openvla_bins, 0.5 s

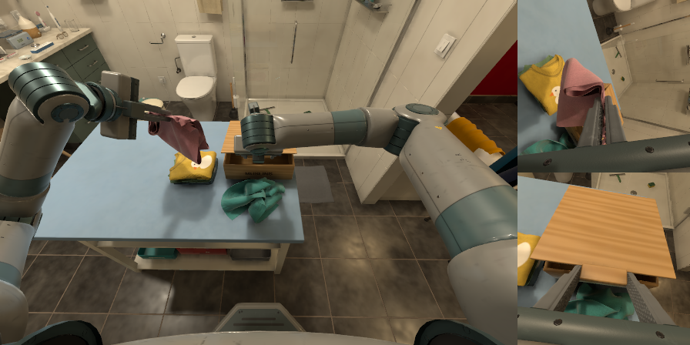R 0 -60 682, 1 9 100, 100 1 -1, 80. L -264 -159 556, 21 -15 97, 18 -97 -19, 6. Base. Head 0 50. Camera 638, 0 -64 -77

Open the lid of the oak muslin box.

128 88 104 128 128 128 151 128 128 128 128 128 128 12 128 128 128 128 128
